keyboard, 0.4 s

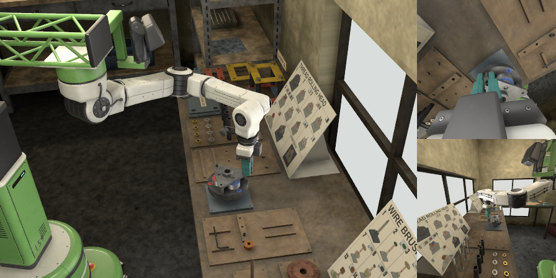R 79 1041 1267, -1 100 0, -35 0 -94, 13. Base. Camera 1962, -3 58 81, 100 5 0

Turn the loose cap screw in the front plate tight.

> a23 w8 q8 B 0 0 -0.1
